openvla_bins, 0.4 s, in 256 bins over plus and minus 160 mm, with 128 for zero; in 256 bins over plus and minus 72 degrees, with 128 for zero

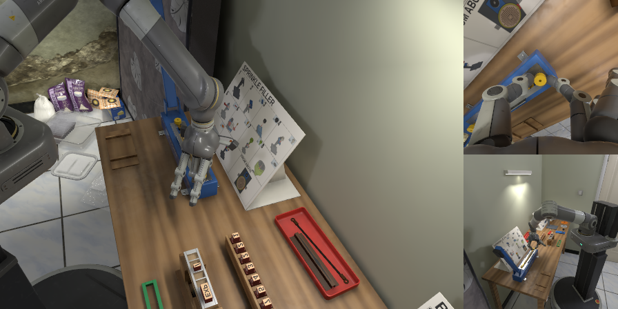R -88 54 1088, -6 74 67, -37 60 -71, 22, tips 0 -25 176, 30 124 158, 0 21 178, -30 123 158. Base. Camera 868, 6 -74 -67

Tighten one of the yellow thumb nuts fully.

128 128 128 128 132 131 6 128 150 117 128 121 133 128 97 110 128 121 134 128 128 128
